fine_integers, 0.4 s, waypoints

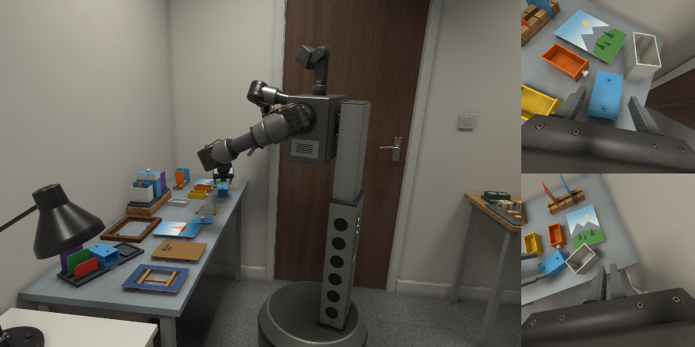R 551 -318 950, 57 10 -82, 17 -98 0, 8. L 588 -67 833, 39 -56 -73, -82 -57 0, 74. Base. Camera -358 1454 1397, 41 -87 -28, -90 -43 3
55056,-31801,95038,-29333,-2567,-9283,811,58800,-6665,83281,23355,-12284,9217,7375,0,0,0

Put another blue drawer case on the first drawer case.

55071,-31826,95017,-29332,-2563,-9279,906,60397,-8778,77690,23368,-12273,9216,7375,0,0,-5
